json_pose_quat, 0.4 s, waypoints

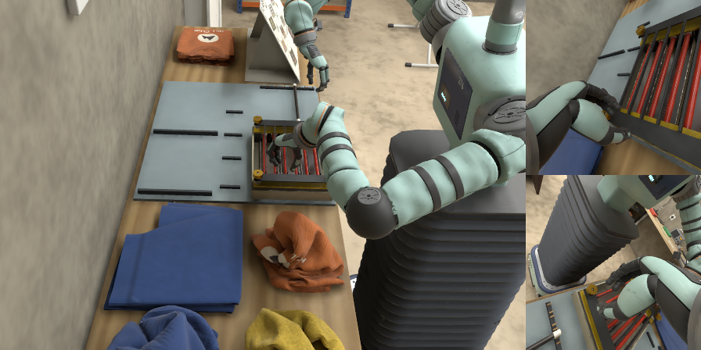R 364 -284 175, 0 1 -100, -52 85 1, 29, tips 13 19 104, 20 60 105, 5 61 105. L 458 -2 112, 0 0 -100, -84 54 0, 30, tips 13 -18 105, 20 -60 105, 6 -61 105. Base. Camera 563 979 927, -4 -75 -66, -100 1 5
{"right": {"position": [0.364, -0.284, 0.175], "rotation": [0.001, -0.269, 0.963, 0.003], "gripper": 0.029, "thumb": [0.013, 0.019, 0.104], "index": [0.020, 0.060, 0.105], "middle": [0.005, 0.061, 0.105]}, "left": {"position": [0.458, -0.002, 0.112], "rotation": [0.000, 0.478, -0.878, 0.000], "gripper": 0.030, "thumb": [0.013, -0.018, 0.105], "index": [0.020, -0.060, 0.105], "middle": [0.006, -0.061, 0.105]}, "base": [0.000, 0.000, 0.000]}

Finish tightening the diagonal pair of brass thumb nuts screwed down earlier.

{"right": {"position": [0.356, -0.268, 0.150], "rotation": [0.000, -0.479, 0.878, 0.001]}, "left": {"position": [0.498, -0.003, 0.109], "rotation": [0.000, 0.656, -0.755, 0.001], "thumb": [0.013, -0.018, 0.104]}}
